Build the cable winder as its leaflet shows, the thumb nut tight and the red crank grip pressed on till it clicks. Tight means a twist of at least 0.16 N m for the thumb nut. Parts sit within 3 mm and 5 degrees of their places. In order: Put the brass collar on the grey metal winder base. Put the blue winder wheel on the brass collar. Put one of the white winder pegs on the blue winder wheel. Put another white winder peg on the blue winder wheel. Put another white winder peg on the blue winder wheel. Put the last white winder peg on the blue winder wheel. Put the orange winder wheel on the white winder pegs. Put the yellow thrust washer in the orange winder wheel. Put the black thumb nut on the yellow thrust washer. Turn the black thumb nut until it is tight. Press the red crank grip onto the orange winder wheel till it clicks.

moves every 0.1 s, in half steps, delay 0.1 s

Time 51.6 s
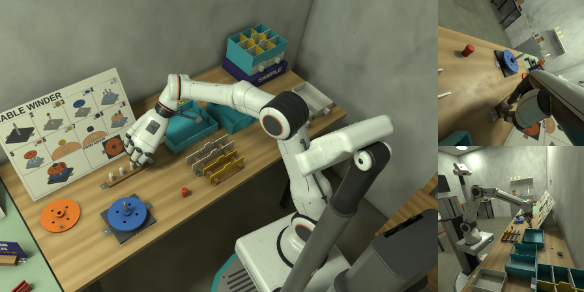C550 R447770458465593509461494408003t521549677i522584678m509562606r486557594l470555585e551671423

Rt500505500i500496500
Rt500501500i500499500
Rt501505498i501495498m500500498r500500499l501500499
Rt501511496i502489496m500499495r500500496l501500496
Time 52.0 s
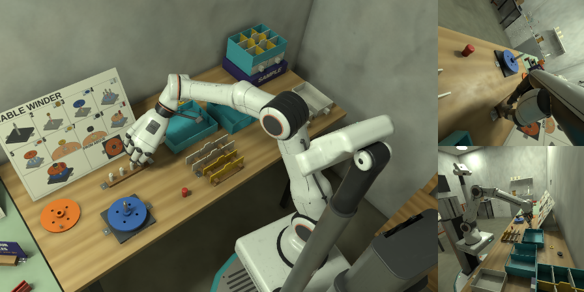C550 R447770458465593509461494408001t521550677i522583678m509562606r486557594l470555585e551671423

Rt501515495i502487495r500500496
Rm500500495r500500496l501501496
Ri502487496m500500495r500500496l501501496
R502496498r500501496
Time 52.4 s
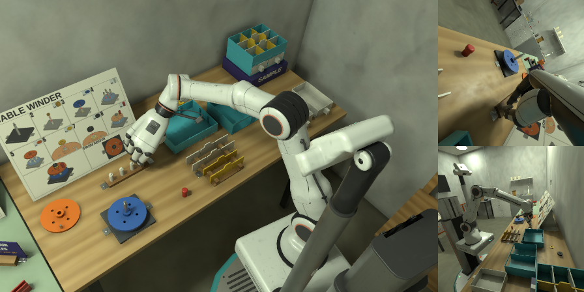C550 R447770458465593509461494408000t520551676i523581677m509562599r486557588l470556579e551671423

R502492498t503514496m500500496r500501496l500501497
R502486498m500500496r500501496l500501497
R502478498
R502468492i502488496m500500496r500501496l500501497
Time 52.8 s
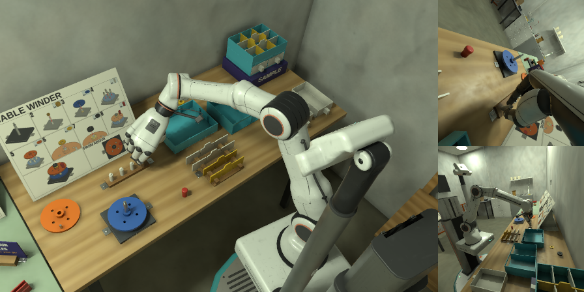C550 R447768458465593509461494408000t520551676i523581678m509562595r486558584l470558575e551670422

R498458479
R493454462m500501496r499502498l500501498
R488456445500502500500
R484462426
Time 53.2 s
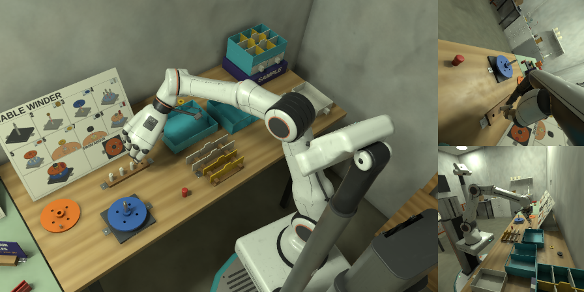C550 R446759452465593509461494408000t520551676i523581678m509563590r486559580l469559573e553668419

R481472411500504500500m500501499r500502499
R479480398
R478484394500504500500
R478486394t504515496
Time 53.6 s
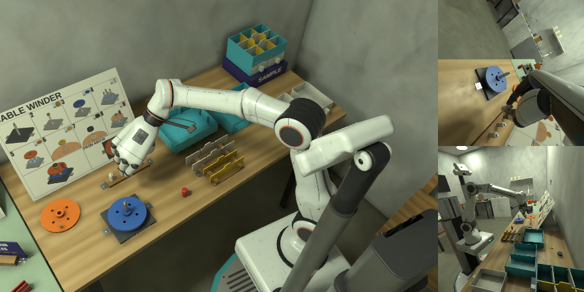C550 R441754429467594511458495410000t520551676i523581678m509564589r486561580l469559572e558662407

R478488400500502502500
R481494411499502504500
R485502428
R490510447498502502500
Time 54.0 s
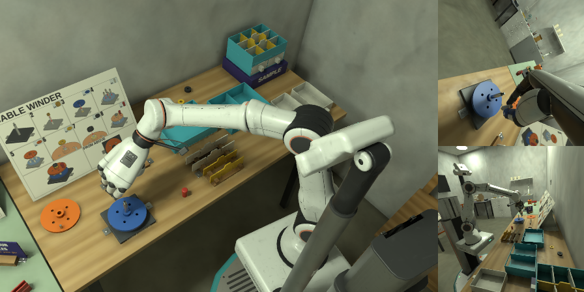C550 R437753411466593512456495410000t521552677i523581678m509564589r486561580l469559572e561661401

R494520466
R497524483
R501526494
R502520498
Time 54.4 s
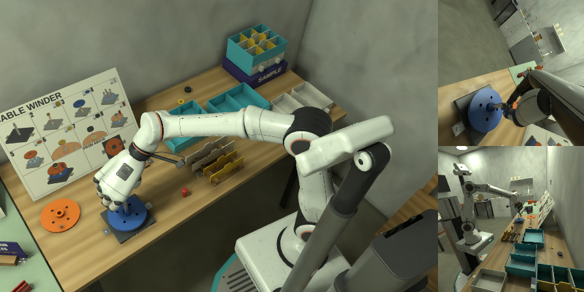C550 R436758405467594511455495411000t521552677i523581678m509564589r486561580l469559572e560661400

R502512502
R502506500
hold
R502498500
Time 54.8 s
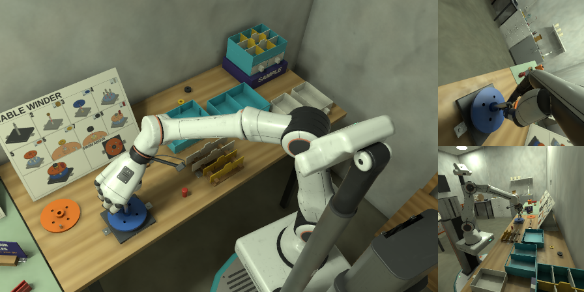C550 R435760405466593511455494411000t521552677i523581678m509564589r486561580l469559572e559661400

hold
hold
Rt504514495
hold
R504500501500500502500
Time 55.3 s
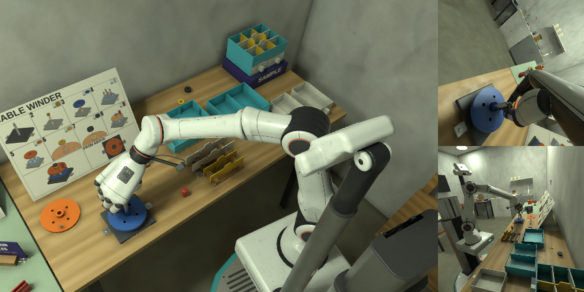C550 R435760405466593511455494411000t521552676i523581678m509564589r486561580l469559572e559661400

R504504501499500504500
R504506503497500506500
R504506501
R504506501
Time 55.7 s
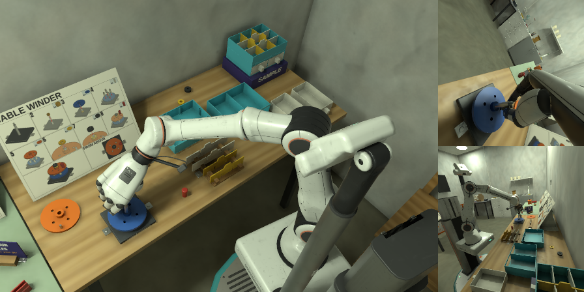C550 R436761405464593510456492411000t522551676i523581678m509564589r486561580l469559572e559661400

R502506500
R502506500
R502508500
R502506500
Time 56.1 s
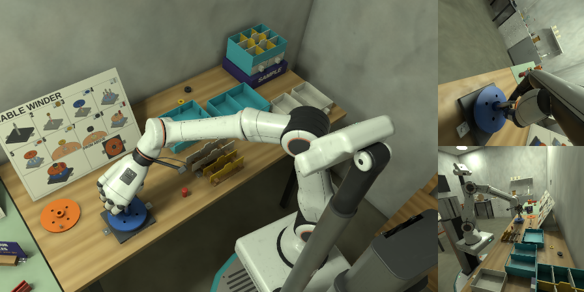C550 R436763405464593510456492411000t522551676i523581678m509564589r486561580l469559572e559661401

R502506500
hold
R502498500
hold
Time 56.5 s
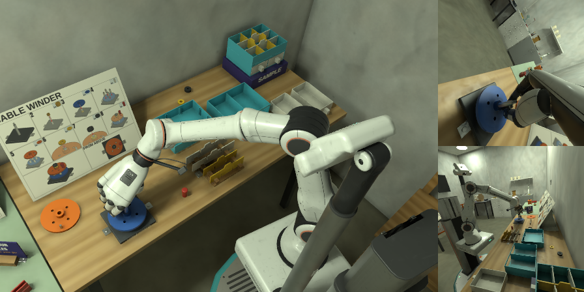C550 R436764405464593510456492411000t521552676i523581678m509564589r486561580l469559572e558661401

hold
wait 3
Rt504514496i501489496
Rt502507498i500495498
Rt500499500i501500500
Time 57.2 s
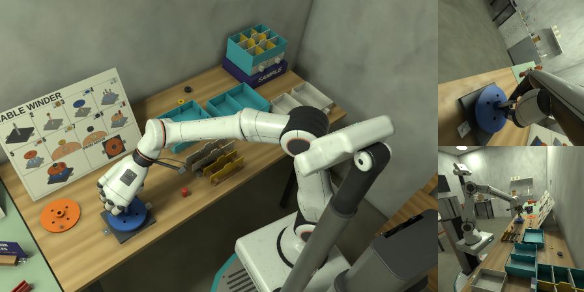C550 R436764405464593510456492411000t522552676i523581678m509564589r486561580l469559572e558662401

Ri500501500
Rt500498500i500501500
Rt500498500i499502500
Rt501497500i500503500
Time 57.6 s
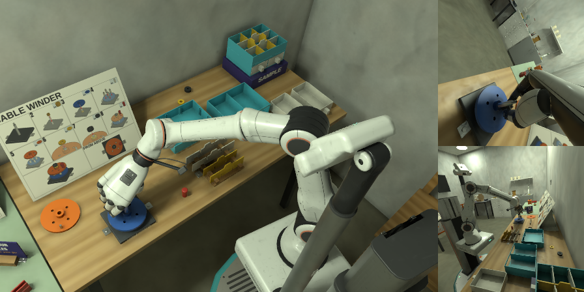C550 R436764405464593510456492411003t521549676i523583678m509564589r486561580l469559572e558662401

hold
Rt500498500i500502500m500501504r500500504l501497503
Ri499502500m500498509r500499506l501497507
Rm500495509r500497510l500498505
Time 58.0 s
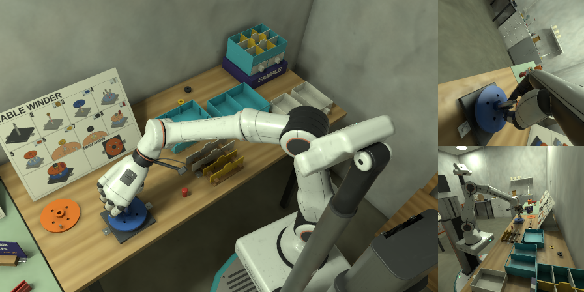C550 R436764405464593510456492411007t522547676i523586678m509564590r486561581l469558573e558662401

R502496498m500498508r500498505l500499503
R502490498t500499500m499502505r500500503l501500502
R502484502500502500500m499502505r500500503l501500502
R501478504500504500500l501500502
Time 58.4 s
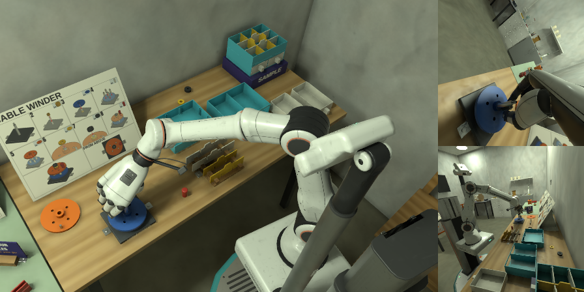C550 R436763405464593510455492411008t522546676i522588678m509562602r486559589l470556580e559661400

R498474510500510498500m500500502l500500502
R495472517498516498500m500500502r500499502l500500503
R492478523498524498500
R490486531499530496500l501500502
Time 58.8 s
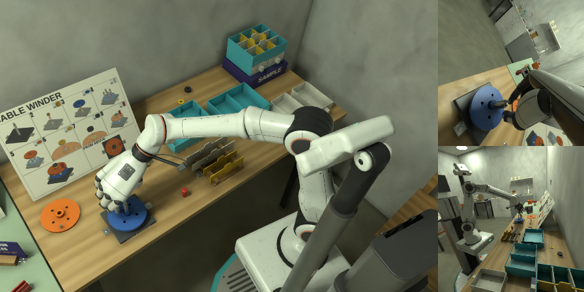C550 R435758407466593512449492414008t522545676i522588678m509562604r486558592l469555582e561661400

R487494534499534496500
R487496538498536498500
R487498538500538498500l500500501
R487500538500538498500
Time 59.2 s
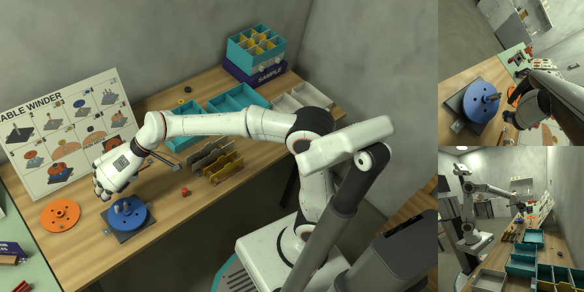C550 R432757416474595518427493432008t522545676i522588678m509562605r486557593l470555584e561660399

R487500538502538500500
R489500539504538501500
R489500537504536499500
R487500536504536499500
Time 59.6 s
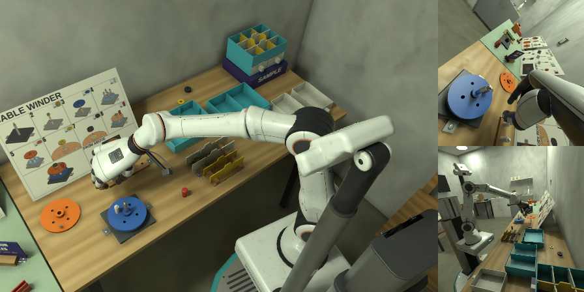C550 R429757425482595525410494456008t522545676i522588678m509562605r486557593l470555585e561661399

R487500536506536501500m499500500
R487500534507534503500
R488500532507532503500
R490504529508530502500i501500500
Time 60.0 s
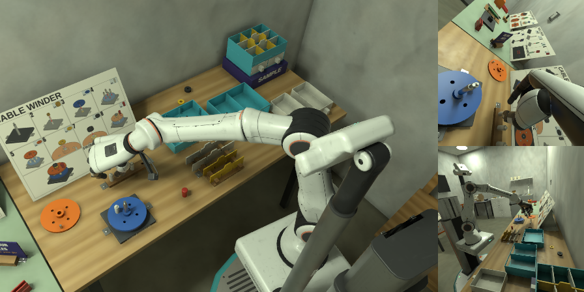C550 R426758432488595530403495478008t522545676i522588678m508562605r486557593l470555585e559661399

R491510525506524501500
R494512519506518501500
R498510512506512501500
R499508504
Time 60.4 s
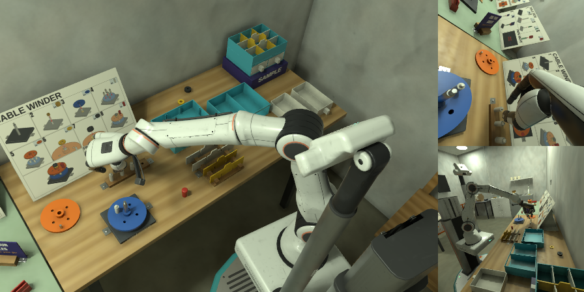C550 R424760438494594534400494497008t522545676i523587678m508562605r486557593l470555585e555662399

R502508500m499500500
hold
hold
hold
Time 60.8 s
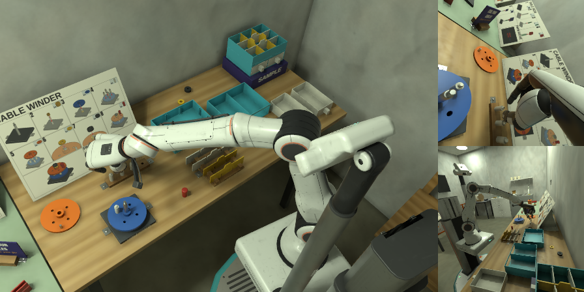C550 R424762439494593535400494499008t522545676i524587678m507562606r486557593l470555585e554663399

R502502500i501500500
R502506500500500502500
R502514498
R502522498i501501500
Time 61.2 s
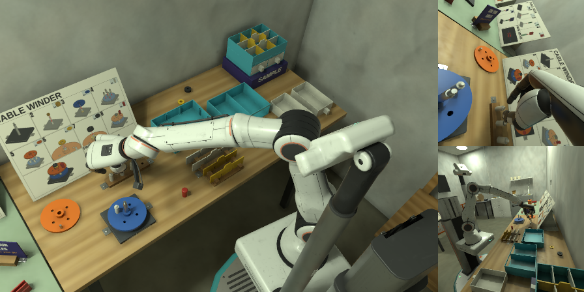C550 R424763439493593535400493499008t522545676i525587678m507562606r486557593l470555585e554663399

R502528498m499500500
R502526498
R504518501
R502510500
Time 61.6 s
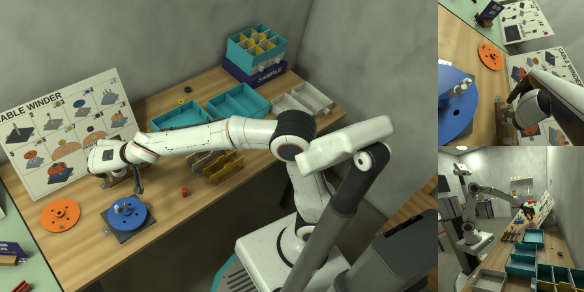C550 R424769438494593535400494499008t522545676i526587678m506562606r486557593l470555585e552664399

hold
R502500498
hold
hold
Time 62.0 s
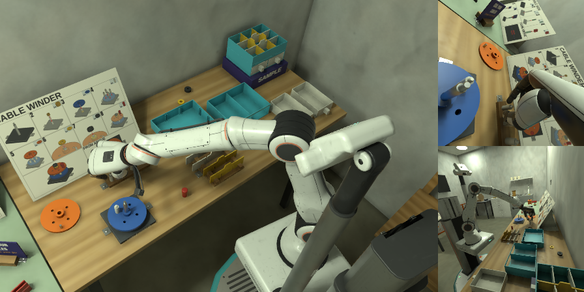C550 R424770438493593535400494499008t522545676i526587678m506562606r486557593l470555585e552664400

Rt500502500i499500500
Rt500504500i500498500
Rt500504500
Rt500504500i500497500
Rt500504500i500497500m499500500
Ri500497500
